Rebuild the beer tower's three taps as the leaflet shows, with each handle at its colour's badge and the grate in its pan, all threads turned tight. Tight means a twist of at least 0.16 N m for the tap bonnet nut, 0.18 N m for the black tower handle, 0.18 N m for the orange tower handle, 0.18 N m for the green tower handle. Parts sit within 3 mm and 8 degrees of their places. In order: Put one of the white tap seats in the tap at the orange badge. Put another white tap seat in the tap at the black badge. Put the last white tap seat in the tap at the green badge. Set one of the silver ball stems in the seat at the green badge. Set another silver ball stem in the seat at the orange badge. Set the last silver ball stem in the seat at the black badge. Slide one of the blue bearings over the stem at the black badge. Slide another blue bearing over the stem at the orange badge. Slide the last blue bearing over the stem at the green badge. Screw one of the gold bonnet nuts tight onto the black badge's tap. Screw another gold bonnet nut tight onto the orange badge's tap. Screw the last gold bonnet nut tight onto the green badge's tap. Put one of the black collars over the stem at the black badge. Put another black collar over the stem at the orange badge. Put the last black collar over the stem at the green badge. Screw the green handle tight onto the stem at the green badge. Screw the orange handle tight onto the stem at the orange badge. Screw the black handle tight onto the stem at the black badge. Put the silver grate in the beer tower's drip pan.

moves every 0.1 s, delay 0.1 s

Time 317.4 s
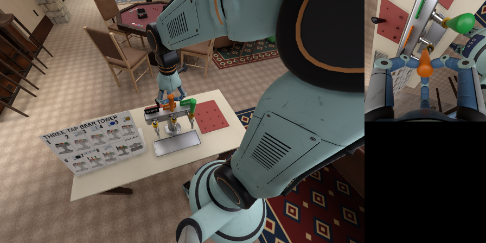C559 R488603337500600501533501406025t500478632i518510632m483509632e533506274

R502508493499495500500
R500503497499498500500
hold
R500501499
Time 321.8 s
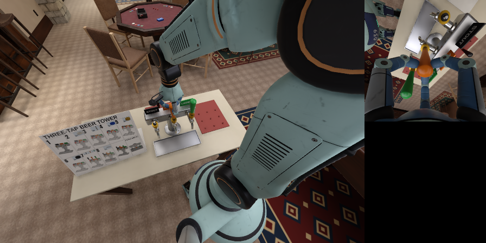C559 R489611334500600500480500598026t500478632i518510632m483510632e533506273

R500500500500555501500
R500500500500556501500
R500500500500555500500
R500500501500556500500
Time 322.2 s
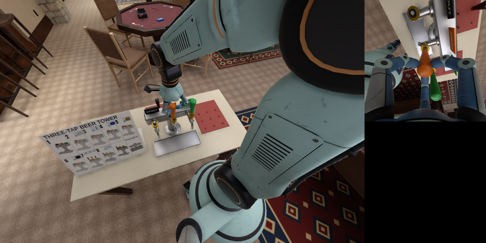C559 R489611334500600500559500581026t500478632i518510632m483509632e534506273

R500500501500556500500
R499500501500555500500
R499500501500555500500
R500501501500556500500t500503498i495498497m505497497
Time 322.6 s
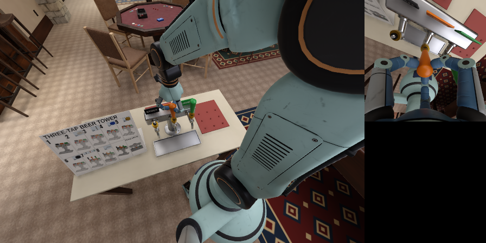C559 R489611334500600500599500511026t500478632i518510632m482509632e534506273

R500501501500556500500t500501499i498499499m502499499
R500500501500548500500t500499500i501500500m499500500
R500500501500509500500t500496500i503501500m498501500
R500501501500468500500m498501500
